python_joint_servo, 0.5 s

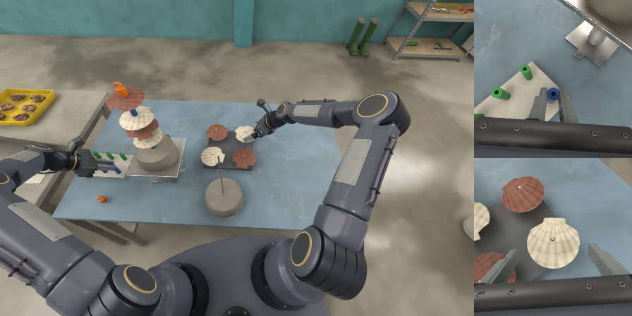R joints 30 57 27 82 -14 24 -59, 633 -200 85, 42 46 -79, 74 -67 0, 110. L joints 39 56 4 61 20 61 -113, 568 411 74, 27 -56 -79, -90 -43 0, 17. Torso joints 518. Base. Camera 44 -13 770, 55 -11 -83, -19 -98 0
right.servo_j([0.524, 0.986, 0.469, 1.430, -0.249, 0.414, -1.029])
right.gripper.move(0.110)
left.servo_j([0.683, 0.974, 0.076, 1.062, 0.353, 1.066, -1.979])
left.gripper.move(0.017)
torso.move(0.518)
base.move(0.000, 0.000, 0.000)

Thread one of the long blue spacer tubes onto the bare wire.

right.servo_j([0.524, 0.986, 0.469, 1.431, -0.248, 0.414, -1.030])
left.servo_j([0.671, 0.874, 0.080, 1.144, 0.350, 1.076, -1.953])
left.gripper.move(0.011)
